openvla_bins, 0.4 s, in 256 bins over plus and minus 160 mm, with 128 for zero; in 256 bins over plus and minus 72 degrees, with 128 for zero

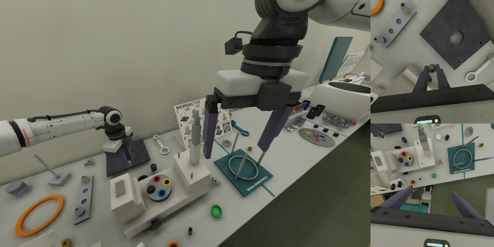R 118 56 285, 0 82 58, 99 -9 13, 128. L -272 184 591, -1 82 58, 14 -57 81, 24. Base. Head -9 35. Camera 1371, 0 -82 -58

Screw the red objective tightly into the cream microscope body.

128 128 128 128 128 128 255 191 129 93 128 138 135 35 128 128 128 128 128
